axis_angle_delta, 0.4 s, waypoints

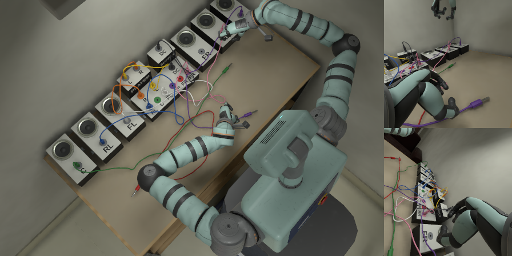R 566 -306 228, 20 17 -97, 62 75 25, 12, tips 14 22 91, 14 57 91, 6 37 62. L 384 -160 70, -20 -57 -80, -94 34 -1, 12, tips 14 -22 90, 14 -57 91, 6 -36 62. Base. Camera 132 350 1421, 23 -24 -94, -73 -68 0

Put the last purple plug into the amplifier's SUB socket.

right position: -0.3 0.7 0.4; rotation: 0.66 0.58 0.48 2.9; gripper: 1.3; thumb: 0.0 0.0 0.0; index: 0.0 0.1 0.0; middle: 0.0 0.0 0.0
left position: -2.4 -3.0 -2.2; rotation: -0.78 0.52 0.34 1.1; gripper: 1.2; thumb: 0.0 0.0 0.0; middle: 0.0 0.0 0.0
base: 0.0 0.0 0.0
